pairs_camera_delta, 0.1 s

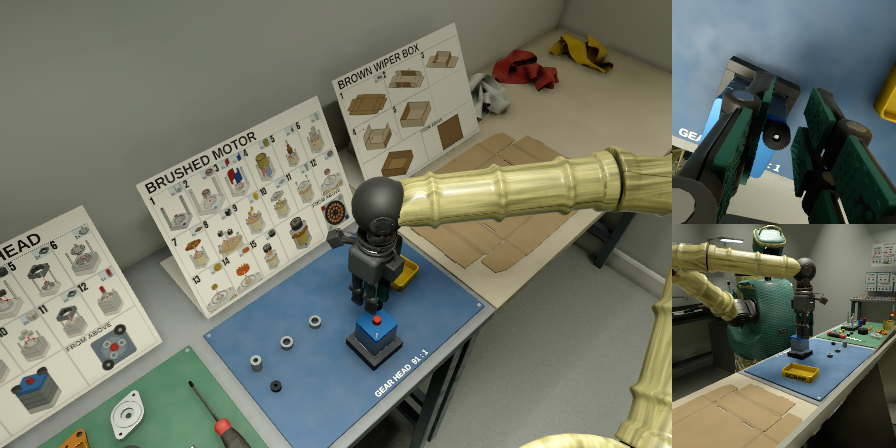R 63 128 937, -1 67 74, 64 -57 52, 24. Camera 890, 1 -67 -74

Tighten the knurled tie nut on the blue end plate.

position x=+0 y=-1 z=+0 rotation rx=+0.0 ry=+0.0 rz=+0.0 grip=-15
